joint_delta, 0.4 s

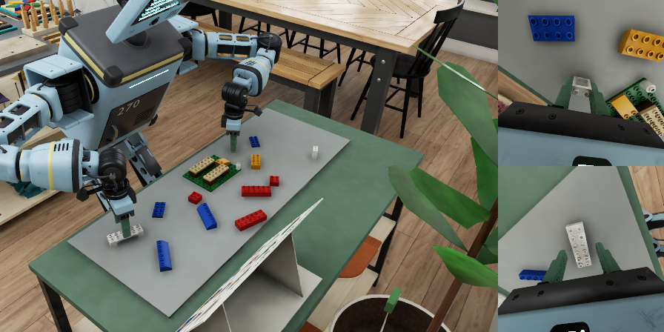R joints 123 75 -103 125 85 -82 -18, 401 -355 57, -1 -1 -100, -93 37 0, 55. L joints 116 49 -100 131 80 -82 116, 376 189 37, 0 0 -100, 55 -84 -1, 31. Torso joints 364. Base. Camera 1175 -880 938, -45 66 -60, 81 59 4

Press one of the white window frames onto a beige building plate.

R499500500499500501499500 L544471519507556479491470 B500500500
